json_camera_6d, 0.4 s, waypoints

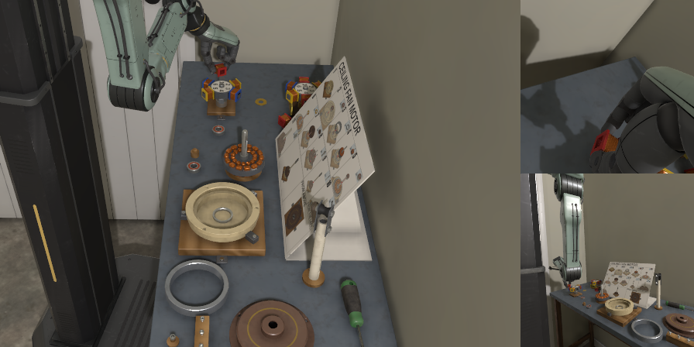R -119 -313 1775, -4 75 67, 89 -28 37, 11, tips 20 36 148, 21 77 150, 9 54 76, -13 52 68. Base. Camera 1019, 5 -75 -66
{"arm": {"position": [-0.119, -0.313, 1.775], "rotation": [-0.463, -0.605, 0.647, 0.885, -0.280, 0.371], "gripper": 0.011, "thumb": [0.020, 0.036, 0.148], "index": [0.021, 0.077, 0.150], "middle": [0.009, 0.054, 0.076], "ring": [-0.013, 0.052, 0.068]}, "base": [0.000, 0.000, 0.000]}

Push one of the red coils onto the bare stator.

{"arm": {"position": [-0.113, -0.305, 1.760], "rotation": [-0.067, -0.658, 0.750, 0.997, -0.009, 0.082], "gripper": 0.000, "thumb": [0.021, 0.051, 0.144], "index": [0.022, 0.063, 0.146], "middle": [0.009, 0.054, 0.076], "ring": [-0.013, 0.052, 0.068]}, "base": [0.000, 0.000, 0.000]}
